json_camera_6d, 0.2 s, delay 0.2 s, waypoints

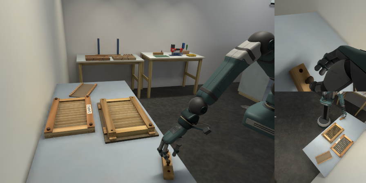R 138 268 777, -4 93 37, -94 9 -33, 26, tips 15 27 124, 24 68 125, 6 68 125. Base. Camera 617, 5 -93 -37
{"arm": {"position": [0.138, 0.268, 0.777], "rotation": [0.340, 0.366, -0.866, -0.939, 0.091, -0.331], "gripper": 0.026, "thumb": [0.015, 0.027, 0.124], "index": [0.024, 0.068, 0.125], "middle": [0.006, 0.068, 0.125]}, "base": [0.000, 0.000, 0.000]}

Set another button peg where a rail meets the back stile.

{"arm": {"position": [0.135, 0.290, 0.786], "rotation": [0.342, 0.369, -0.864, -0.939, 0.091, -0.333], "gripper": 0.026, "thumb": [0.015, 0.027, 0.124], "index": [0.024, 0.068, 0.125], "middle": [0.006, 0.068, 0.125]}, "base": [0.001, 0.000, 0.000]}
